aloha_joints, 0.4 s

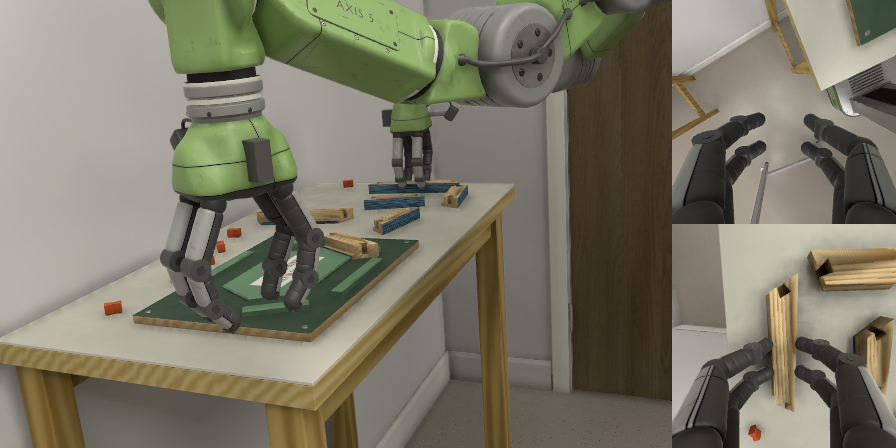R joints 19 -19 55 68 133 131 17, 440 -316 24, 0 1 -100, -12 99 0, 23, tips 18 -19 146, 18 20 146, -18 20 146, -18 -20 146. L joints 60 -23 74 62 61 -149 62, 272 532 115, 0 0 -100, -47 -88 0, 42, tips 18 29 147, 18 -29 146, -18 -29 146, -18 29 146. Torso joints 786. Base. Camera -62 1024 326, 44 -86 -25, -90 -43 -9
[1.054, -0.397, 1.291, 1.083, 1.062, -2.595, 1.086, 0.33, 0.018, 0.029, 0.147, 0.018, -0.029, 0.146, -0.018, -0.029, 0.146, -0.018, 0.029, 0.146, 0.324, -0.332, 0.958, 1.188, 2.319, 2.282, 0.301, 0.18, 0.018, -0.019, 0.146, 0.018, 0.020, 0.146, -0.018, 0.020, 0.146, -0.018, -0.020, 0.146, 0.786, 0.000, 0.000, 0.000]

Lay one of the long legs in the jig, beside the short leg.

[1.055, -0.397, 1.291, 1.083, 1.062, -2.595, 1.085, 0.34, 0.018, 0.029, 0.147, 0.018, -0.029, 0.147, -0.018, -0.029, 0.147, -0.018, 0.029, 0.147, 0.323, -0.350, 1.007, 1.190, 2.282, 2.338, 0.265, 0.07, 0.018, -0.012, 0.144, 0.018, 0.010, 0.143, -0.018, 0.013, 0.144, -0.018, -0.012, 0.143, 0.786, 0.000, 0.000, 0.000]
